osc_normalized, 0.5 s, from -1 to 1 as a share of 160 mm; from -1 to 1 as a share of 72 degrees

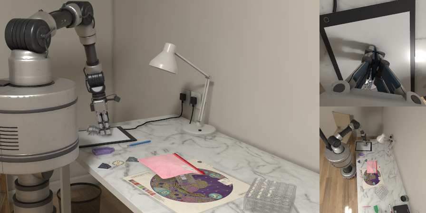R 531 -86 30, 4 -16 -99, -97 -25 0, 2. Camera -1268 -759 631, 95 22 -24, 23 -97 2

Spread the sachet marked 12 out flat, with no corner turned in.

[0.000, 0.000, 0.000, 0.000, 0.000, 0.000, 0.98]
